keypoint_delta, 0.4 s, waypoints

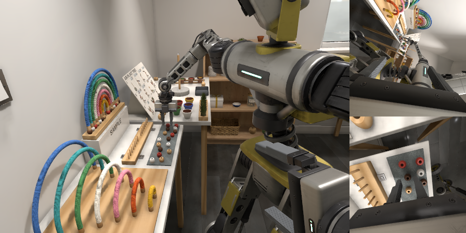R -66 535 1093, 0 100 0, 99 0 -12, 31. L 141 258 295, -27 25 93, -15 -96 22, 110. Base. Camera 587, -2 42 91, 100 5 0

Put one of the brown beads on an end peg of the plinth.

R499531500505499500496499501 L500500500500500500501500500 B500500500
